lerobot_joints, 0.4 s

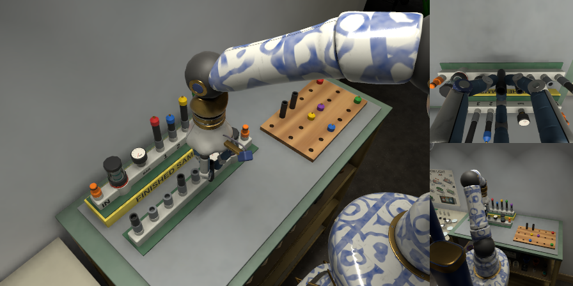R joints -46 26 -20 96 10 59 -43, 467 237 150, 1 0 -100, 41 91 0, 12, tips 0 -14 146, 12 7 146, -12 7 146. Torso joints 525. Base. Camera 123 524 770, 48 -42 -77, -66 -75 -1
{"j1.pos": -45.8, "j2.pos": 25.7, "j3.pos": -20.2, "j4.pos": 96.3, "j5.pos": 9.9, "j6.pos": 59.4, "j7.pos": -43.1, "grip.pos": 8, "thumb_x.pos": 0.0, "thumb_y.pos": -14.3, "thumb_z.pos": 145.7, "index_x.pos": 11.8, "index_y.pos": 6.8, "index_z.pos": 145.8, "middle_x.pos": -11.8, "middle_y.pos": 6.7, "middle_z.pos": 145.9, "t1.pos": 525.2, "forward.pos": 0.0, "left.pos": 0.0, "turn_left.pos": 0.0}

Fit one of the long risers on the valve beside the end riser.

{"j1.pos": -49.7, "j2.pos": 37.0, "j3.pos": -19.1, "j4.pos": 76.5, "j5.pos": 12.4, "j6.pos": 68.0, "j7.pos": -35.8, "grip.pos": 0, "thumb_x.pos": 0.0, "thumb_y.pos": -0.7, "thumb_z.pos": 138.5, "index_x.pos": -6.1, "index_y.pos": -3.6, "index_z.pos": 134.1, "middle_x.pos": 6.7, "middle_y.pos": -3.7, "middle_z.pos": 134.1, "t1.pos": 525.2, "forward.pos": 0.0, "left.pos": 0.0, "turn_left.pos": 0.0}
